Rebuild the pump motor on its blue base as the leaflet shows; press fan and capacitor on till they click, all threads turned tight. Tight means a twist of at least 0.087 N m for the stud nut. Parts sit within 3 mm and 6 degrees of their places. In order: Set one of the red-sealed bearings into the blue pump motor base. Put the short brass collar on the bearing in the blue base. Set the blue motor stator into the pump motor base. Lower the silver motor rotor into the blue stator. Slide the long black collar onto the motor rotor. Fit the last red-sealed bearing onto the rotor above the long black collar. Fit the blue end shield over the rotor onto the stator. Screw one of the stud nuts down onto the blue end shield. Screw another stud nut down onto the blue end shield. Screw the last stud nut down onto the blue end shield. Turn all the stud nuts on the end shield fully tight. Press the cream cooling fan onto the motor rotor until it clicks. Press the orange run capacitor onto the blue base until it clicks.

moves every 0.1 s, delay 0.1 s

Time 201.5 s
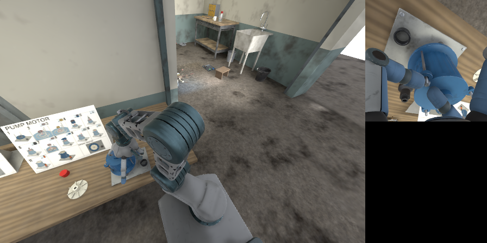C548 R428648322477597502406479474012t500484627i624500638m500515627r376500638e496549287

R501500500513444499500
R500500500513444499500
R500500500513444499500
R500500500513444499500
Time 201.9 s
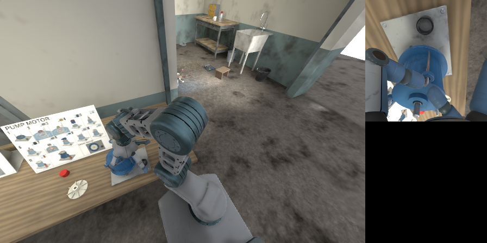C548 R429648322478597502456492411012t500484627i624500638m500515627r376500638e499549291

R500501500513445499500
R500501500513445499500
R500501500513444499500
R500501500513444499500
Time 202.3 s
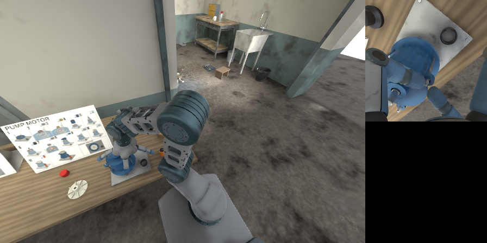C548 R429649321478597502534510407012t500484627i624500638m500515627r376500638e501549297

R500502501513444499500e504498521
R500502500510457499500e504498522
R501501500505479499500
R500499499501494500500
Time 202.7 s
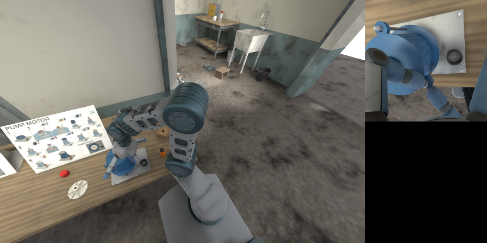C548 R428650321478597502585521452012t500484627i624500638m500515627r376500638e503549304

hold
hold
hold
hold
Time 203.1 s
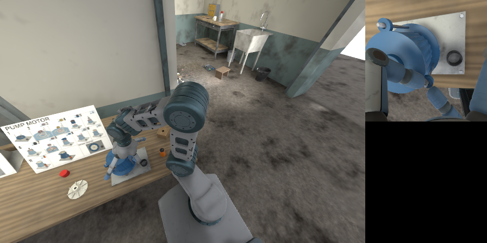C548 R428649321478597502586521454012t500484627i624500638m500515627r376500638e503549305

Rt500505500m500495500
hold
Rt500505500m500495500
Rt500499500m500495500
